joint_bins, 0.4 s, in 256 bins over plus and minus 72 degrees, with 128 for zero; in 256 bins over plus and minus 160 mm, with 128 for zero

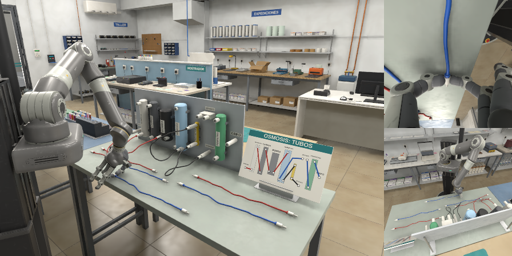R joints -73 61 -34 132 -59 -57 -65, 275 280 5, -19 26 -94, -88 -47 5, 7, tips 0 -18 156, 30 110 169, 0 12 159, -30 110 169. Torso joints 927. Base. Camera 232 -1011 670, 33 89 -31, 94 -35 -1

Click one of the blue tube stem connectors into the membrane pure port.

123 120 121 131 120 129 132 0 128 133 125 128 122 131 128 121 122 128 121 132 128 128 128 128
